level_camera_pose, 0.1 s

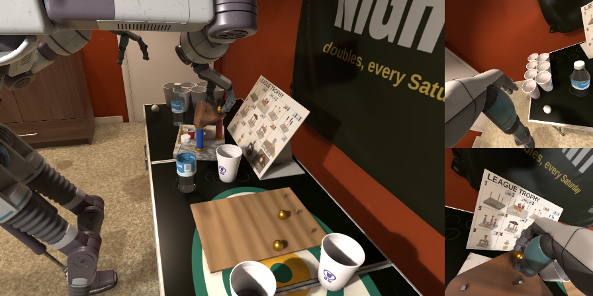R 9 443 1060, 0 100 1, 98 0 -19, 18, tips 23 39 152, 33 77 154, 9 78 154. L -417 340 1365, 1 100 2, -69 2 -72, 119, tips 21 14 152, 30 -130 154, 6 -130 154. Base. Camera 624, 2 52 86, 100 -5 0
R502611515500600501598500481018t500500500i500500500m500500500 L396585591501600502431502428119t500500500i500500500m500500500 B500500500

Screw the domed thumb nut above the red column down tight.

R502611515501600499577499436003t499514496i499493498m499493497 L396585591501600502431503428119
